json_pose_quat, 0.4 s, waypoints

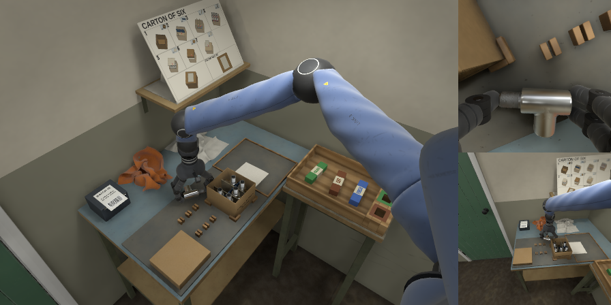R 897 -187 34, 0 0 -100, 25 97 0, 88, tips 0 -55 176, 15 55 178, -15 55 178. Base. Camera 147 194 988, 60 -45 -67, -60 -80 0
{"arm": {"position": [0.897, -0.187, 0.034], "rotation": [0.001, -0.125, -0.992, 0.000], "gripper": 0.088, "thumb": [0.000, -0.055, 0.176], "index": [0.015, 0.055, 0.178], "middle": [-0.015, 0.055, 0.178]}, "base": [0.000, 0.000, 0.000]}

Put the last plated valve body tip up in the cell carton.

{"arm": {"position": [0.897, -0.187, 0.036], "rotation": [0.001, -0.123, -0.992, 0.001], "gripper": 0.096, "thumb": [0.000, -0.061, 0.176], "index": [0.015, 0.058, 0.178], "middle": [-0.015, 0.058, 0.178]}}
